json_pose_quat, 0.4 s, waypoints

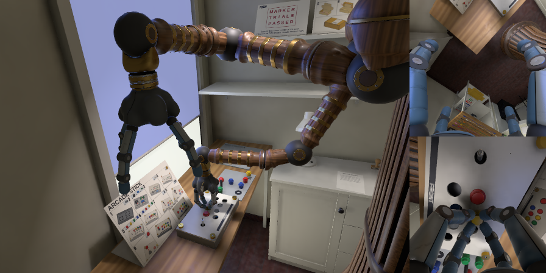R 670 21 927, 0 0 -100, 89 -45 0, 20, tips 0 -21 178, 19 -1 177, 0 19 177, -20 0 177. L 526 488 1449, 0 0 -100, 0 -100 0, 195, tips 0 110 179, 110 0 179, 0 -110 179, -110 0 179. Base. Camera 173 873 1722, 45 -80 -39, -88 -46 -7
{"right": {"position": [0.670, 0.021, 0.927], "rotation": [0.000, -0.851, -0.526, 0.002], "gripper": 0.020, "thumb": [0.000, -0.021, 0.178], "index": [0.019, -0.001, 0.177], "middle": [0.000, 0.019, 0.177], "ring": [-0.020, 0.000, 0.177]}, "left": {"position": [0.526, 0.488, 1.449], "rotation": [0.000, 1.000, 0.000, -0.001], "gripper": 0.195, "thumb": [0.000, 0.110, 0.179], "index": [0.110, 0.000, 0.179], "middle": [0.000, -0.110, 0.179], "ring": [-0.110, 0.000, 0.179]}, "base": [0.000, 0.000, 0.000]}

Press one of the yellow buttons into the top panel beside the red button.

{"right": {"position": [0.669, 0.022, 0.913], "rotation": [-0.002, -0.851, -0.526, -0.001], "gripper": 0.005, "thumb": [0.000, -0.014, 0.174], "index": [0.010, -0.003, 0.172], "middle": [0.001, 0.013, 0.174], "ring": [-0.014, -0.002, 0.174]}, "left": {"rotation": [-0.001, 1.000, 0.000, 0.000]}}
